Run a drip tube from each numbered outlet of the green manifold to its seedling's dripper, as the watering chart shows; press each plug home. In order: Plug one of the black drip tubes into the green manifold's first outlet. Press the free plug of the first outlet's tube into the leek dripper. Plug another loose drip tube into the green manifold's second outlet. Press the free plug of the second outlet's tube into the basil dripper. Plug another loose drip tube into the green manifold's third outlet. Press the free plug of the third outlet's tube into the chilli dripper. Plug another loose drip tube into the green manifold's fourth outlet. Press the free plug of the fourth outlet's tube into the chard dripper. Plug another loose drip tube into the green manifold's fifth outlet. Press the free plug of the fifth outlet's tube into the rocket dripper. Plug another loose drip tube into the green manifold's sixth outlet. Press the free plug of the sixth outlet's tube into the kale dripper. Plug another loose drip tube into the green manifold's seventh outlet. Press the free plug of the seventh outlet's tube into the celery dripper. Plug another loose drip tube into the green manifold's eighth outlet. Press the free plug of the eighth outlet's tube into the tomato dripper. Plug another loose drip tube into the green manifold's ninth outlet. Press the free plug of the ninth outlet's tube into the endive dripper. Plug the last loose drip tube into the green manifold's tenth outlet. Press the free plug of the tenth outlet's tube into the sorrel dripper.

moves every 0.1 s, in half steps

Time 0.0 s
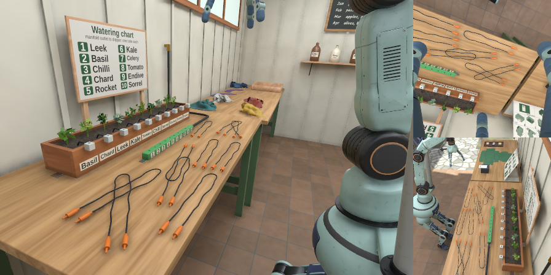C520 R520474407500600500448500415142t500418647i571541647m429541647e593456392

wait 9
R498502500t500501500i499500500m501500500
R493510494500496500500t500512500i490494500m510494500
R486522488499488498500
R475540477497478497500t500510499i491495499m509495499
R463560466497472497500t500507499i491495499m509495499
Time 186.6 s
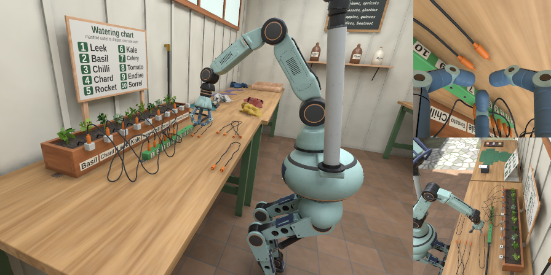C520 R496585529485598485515487402020t500482633i516509633m484509633e572470512

R509554506513468491500
R505536503506482493500
R502520500
hold
hold
hold
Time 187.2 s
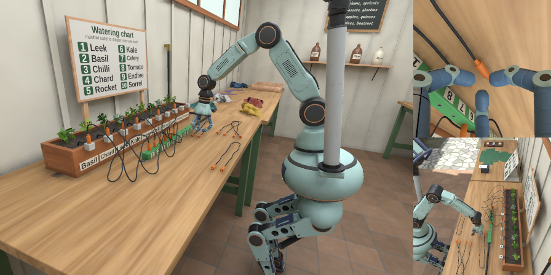C520 R498592529491599488526491404020t500482633i516509633m484509633e567474513

R499516506t500496500i504502500m496502500
R496534509
R494542507
R498540501
R498524500
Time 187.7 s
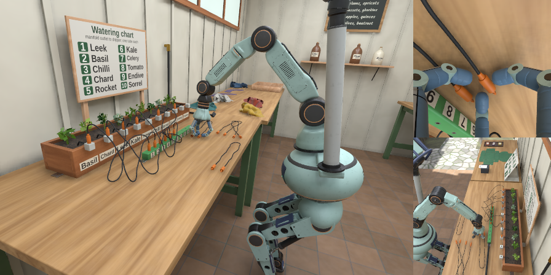C520 R497600531491599488526491404028t500478633i519511633m481511633e563478515

R500508500500500498500
hold
R500504500500500500500t500499501
Rt500498501
hold
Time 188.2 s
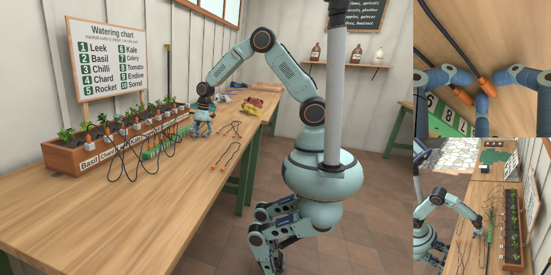C520 R497600531491599488526491404028t500479632i519511632m480511633e562479515

Rt500504501i496498500m505497499
hold
hold
R500502498t500503501i496498500m504498500
Rt500503501i496498501m504498501
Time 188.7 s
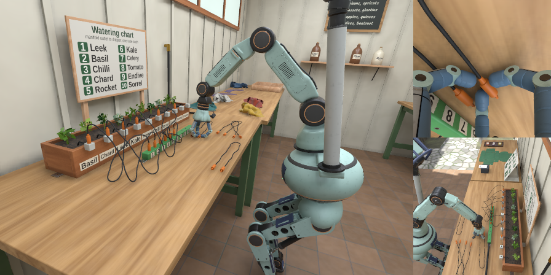C520 R497600531491599488526491404017t500484632i515509632m486508632e562479515

Rt500503501i496498501
Rt500503501i501500500m499501500
Rt500501499i496498498m504498497
Rt500505496i491495494m510495493
Rt500508495i487492491m514492491
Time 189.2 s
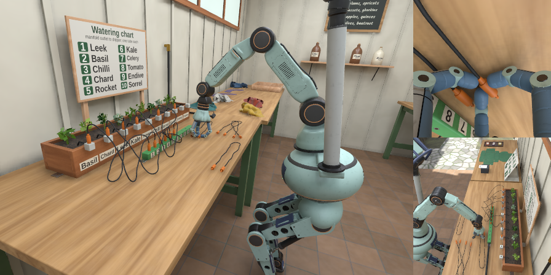C520 R497601531491599488526491404011t500487631i513508632m488505632e562479515

Rt500508495i487492491m513494491
Rm512496492
Ri486492492
Rt500503499i490494495m508500496
hold
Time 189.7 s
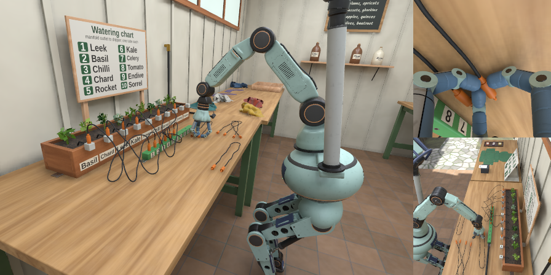C520 R497601531491599488526491404008t500489630i513508632m490501631e562479515

R500500500500502500500i489493493m509500495
R500490500498508501500t500505497i488493492m510499494
R500474500495516503500t500504498i489493493m509500495
R500454500489532503500t500503498i490494494m508500495
R498438500483546504500
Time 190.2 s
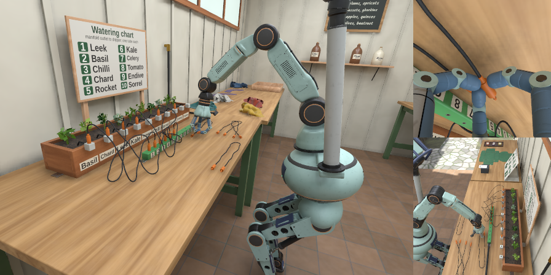C520 R496593531487598484508485401008t500490630i513508632m490501631e566476515

R496432499478558505500
R493434496472566503500
R490442498467566500500i489493493m509500495
R488448497463566499500t500504497i488492492m510499494
R486458497462564496500t500505497i487492491m511499493
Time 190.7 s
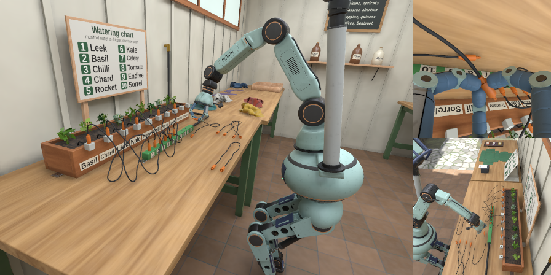C520 R494577529472591470452459422007t500490630i513508632m490501631e574470514

R487464495460562494500m512498492
R486470497456560493500
R485474494455558491500i487491490
R485478494453558488500m511499493
R485482494452556488500
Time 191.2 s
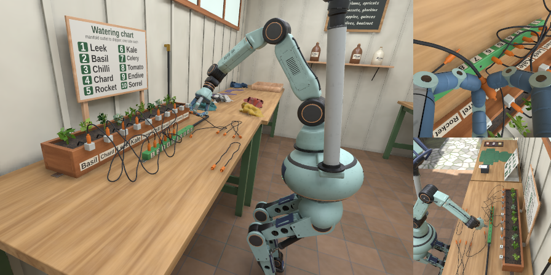C520 R489569527458579454419445481007t500490630i513508632m491500631e576470517

R484484496450552487500
R483486494448550487500
R483490494446550484500
R483494494445548482500
R481494493443544481500
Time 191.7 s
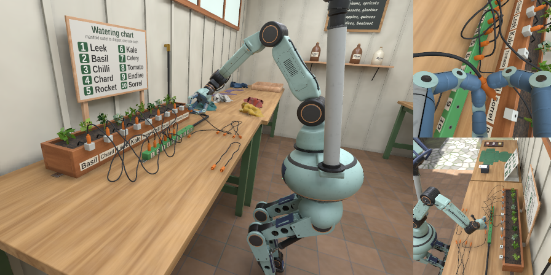C520 R484565525445560442417466544007t500490630i513508632m491500631e574472521

R482496491441542481500
R481500493441542481500
R481500493439540480500
R482504491437538480500
R482506491437536480500
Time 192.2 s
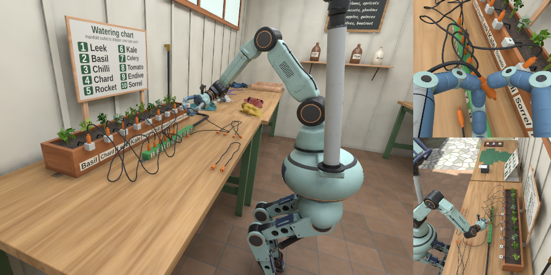C520 R479565523431537437439517577007t500490630i513508632m491500631e570477525

R480510491437532480500
R479516493436532477500
R477524492436530477500
R477534492438528478500
R477548494443522479500
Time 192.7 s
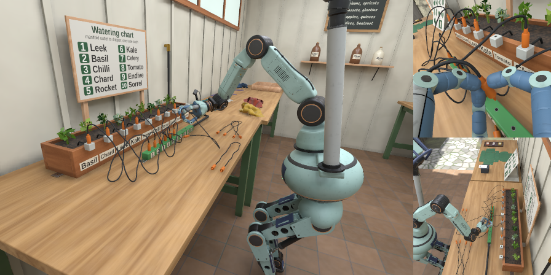C520 R472570521420517442469571563007t500490630i513508632m491500631e562485529

R479558495451518481500
R484550498468512488500
R490534498485506492500t500504497i489491492m510501494
R496518499495502497500t500502499i491492494m508502496
hold
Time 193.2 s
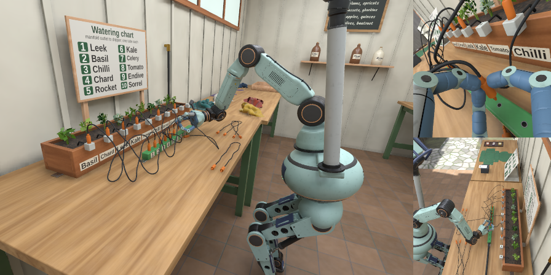C520 R469580521417512445480585548007t500490630i513508633m491500631e555495531

hold
Rt500503498
hold
R500504498
R502510499498500500500
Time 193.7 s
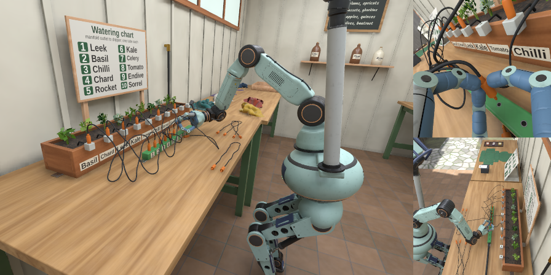C520 R469581521417512445480585549007t500490630i513508633m491500631e555495532

R502514500
R500512500499500498500
R498510500
R499510498
R499510496
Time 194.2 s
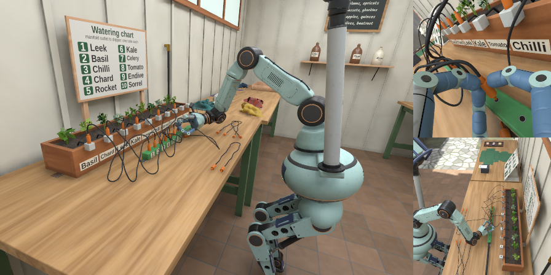C520 R469584520418512445481586548007t500490630i513508633m491500631e554498532

R497508495
R499510498
R500514502
R500518502
R500522500i489493492
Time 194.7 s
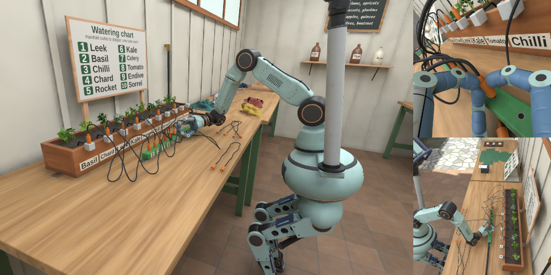C520 R469587520418512445480586548008t500488631i514506633m491499631e552500533

R500526500t500505497i488493491m510503494
R500530502t500507496i486494491m510503494
R500526502m510501493
Ri484497491
hold
hold
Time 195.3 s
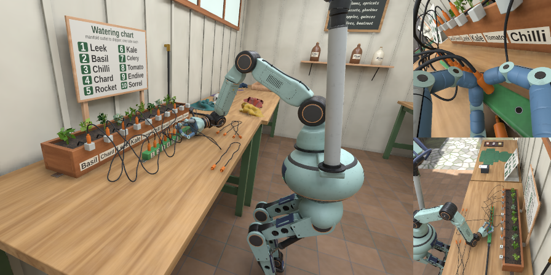C520 R469589520418512445480586548010t500485632i516502632m492496629e551502533

R498520501
R498522501
R496522501
hold
R496520501t500510494
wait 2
R496512499t500505497i492499496m504501497
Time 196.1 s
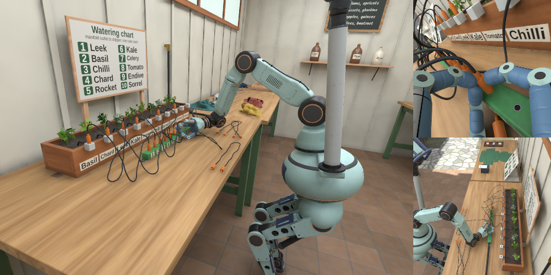C520 R469589520418513445481586548010t500485632i515502632m492495629e551502534

R498506500t500501500i499500500m500501500
R500500502t500498500i502501500m498501500
R500494502t500496500i503502500m496502500
R502488507
R509486513
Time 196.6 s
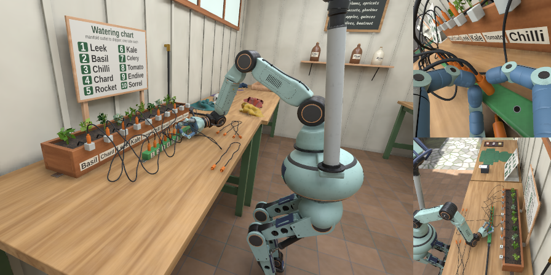C520 R470588521418513445481586548016t500482632i518504632m489496629e552501534

R519482515t500501500i499502500m495508502
R527478517i498503501m496510503
R543472525502502499500t500501501i497504501m497509503
R558466533507502496500i498503500m499506502
R568444540520496495500
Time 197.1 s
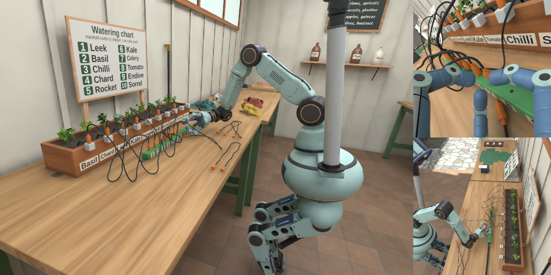C520 R479581527417515446483585550019t500482633i516508633m485507632e560493535

R570428541534486496500
R556428533550472498500
R536442520558462500500
R522460510561456497500
R519474505561454495500
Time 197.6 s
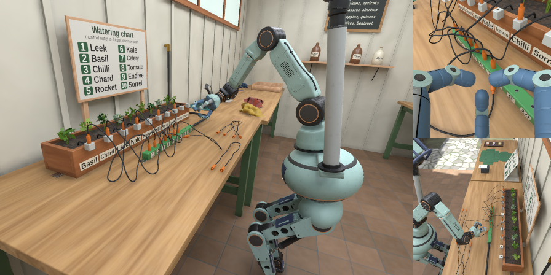C520 R493566534432542440467556576019t500482633i516509632m485508633e575475529

R516484502561454495500
R515490500562454493500
R515492498562452493500
R516494496560452492500
R516500496558452492500
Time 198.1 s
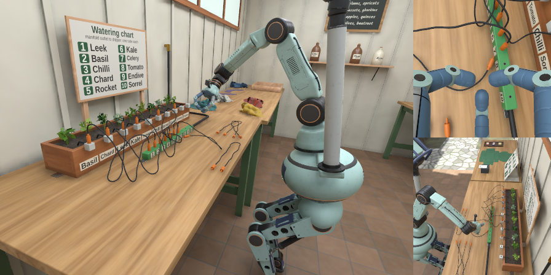C520 R498565534460577451435514575019t500482633i516509632m485508633e580468519

R514504495556450491500
R514510493554448491500
R514518493552446490500
R514532493549444488500
R514546493547444487500
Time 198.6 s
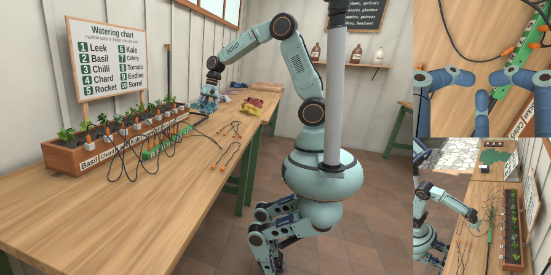C520 R503570533485597482406492534019t500482633i516509632m485508633e581465511

R510562494537452485500
R507574496527460482500
R504562499514474485500
R502540500506488491500
R502518499
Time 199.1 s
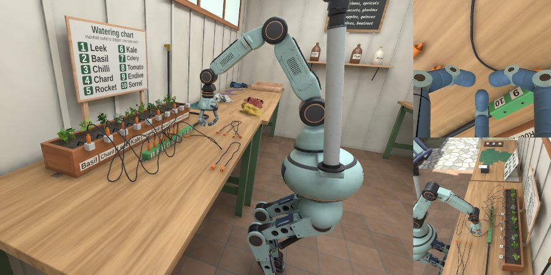C520 R505585533500600500400500503019t500482633i516509632m485508633e572470510

hold
R500500500
hold
Rt500506500i496498500m504498500
R500504500
R500510500t500505500i496498500m505498500
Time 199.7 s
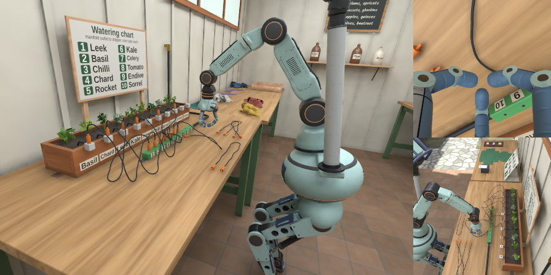C520 R505586533500600501400500503013t500487633i513508633m487507633e571471510

R500520500t500505500i496498500m505498500
R500528500t500505500i496498500m504497500
R500534500t500505500i496498500m504497500
R500538500t500505500i496497500m505497500
R500538500i496497500
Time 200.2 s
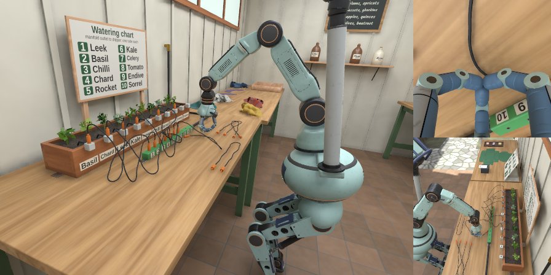C520 R505594533500600500400500503001t500493633i508505633m493504634e568474511

R500532500t500503499i495497500
R500522500t500504497i496498497m505497496
R500514500t500505497
R500510500i496498496
R500510500
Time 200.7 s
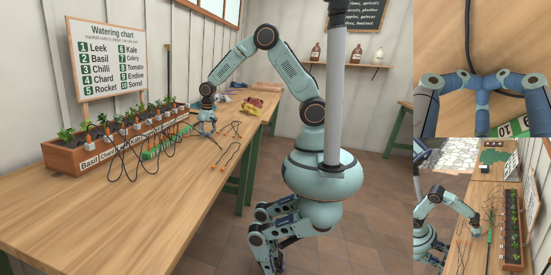C520 R505600533500600501400500503000t500494634i507505633m494504634e565476512

R500508500t500505496i494496496m507496495
hold
Rt500505497
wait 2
R507506496
R514506493
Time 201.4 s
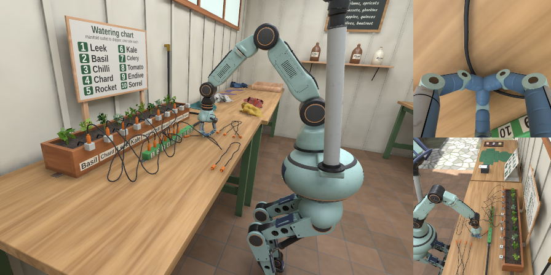C520 R506600533500600501400499503000t500495633i506505633m494505633e565476512

R526508488
R538506481
R549506477
R553508476
R553508476
